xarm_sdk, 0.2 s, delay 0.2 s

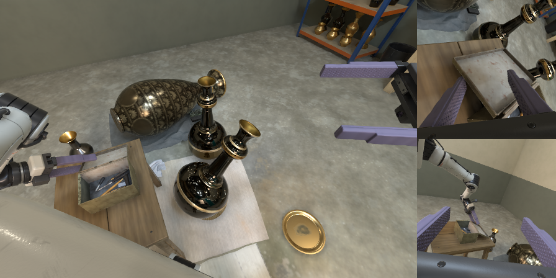R 465 -91 905, -21 97 -7, 96 22 18, 128. L 344 578 520, 74 -34 -58, 29 -62 73, 74. Head 20 50. Camera 142 27 1107, 60 22 -76, 34 -94 0
right.set_servo_cartesian([464.9, -91.4, 905.2, 111.2, -78.8, 171.5])
right.set_gripper_position(850)
left.set_servo_cartesian([344.2, 577.8, 519.7, 128.7, -21.0, 49.2])
left.set_gripper_position(494)
head.move(20.2, 49.9)

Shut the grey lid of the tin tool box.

right.set_servo_cartesian([465.0, -91.7, 905.6, 111.1, -78.8, 171.7])
left.set_servo_cartesian([353.2, 582.2, 544.9, 134.0, -33.1, 37.0])
left.set_gripper_position(466)
